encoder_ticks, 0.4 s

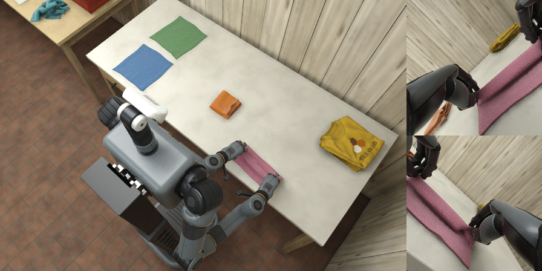R joints -38 14 -2 103 -58 7 65, 406 -320 840, 51 -4 -86, 86 8 51, 0, tips 17 44 121, 25 59 126, 6 56 125, -13 49 121. L joints 19 12 -84 82 -52 -69 96, 431 -119 843, 51 -2 -86, -84 20 -51, 0, tips 18 -44 120, 25 -61 125, 6 -57 124, -13 -52 121. Torso joints 762. Base. Camera -95 -410 2230, 30 32 -90, 66 -75 -4
1611,2206,2020,3219,1383,2127,2792,0,17,44,121,25,59,126,6,56,125,-13,49,121,2268,2185,1097,2976,1460,1265,3146,0,18,-44,120,25,-61,125,6,-57,124,-13,-52,121,762,0,0,2048

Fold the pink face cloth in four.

1661,2602,1851,3339,1559,1844,2965,0,21,73,105,23,34,114,6,44,119,-13,49,121,2284,2186,1159,3076,1610,1244,3001,0,22,-71,105,23,-37,115,6,-47,119,-13,-53,121,762,0,0,2048
